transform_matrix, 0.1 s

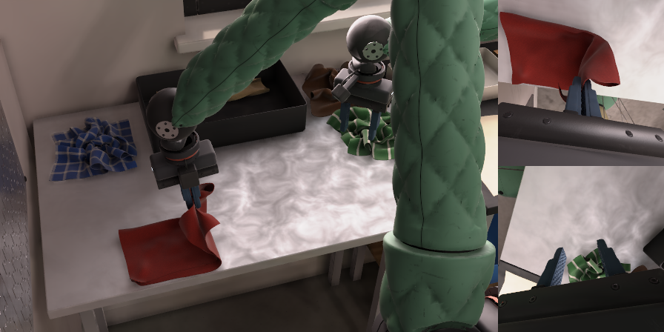R 651 203 144, 0 -1 -100, 55 84 0, 50. L 501 548 111, 2 -10 -99, 20 -97 10, 3. Camera -356 519 943, 75 -7 -66, -9 -100 0
right matrix: -0.836 0.549 0.000 0.651 0.549 0.836 -0.005 0.203 -0.003 -0.004 -1.000 0.144; gripper: 0.050
left matrix: 0.979 0.203 0.016 0.501 0.204 -0.974 -0.101 0.548 -0.005 0.102 -0.995 0.111; gripper: 0.003

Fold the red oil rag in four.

right matrix: -0.836 0.548 -0.001 0.651 0.548 0.836 -0.005 0.203 -0.002 -0.004 -1.000 0.144
left matrix: 0.979 0.203 0.021 0.496 0.204 -0.969 -0.137 0.573 -0.008 0.139 -0.990 0.108; gripper: 0.002
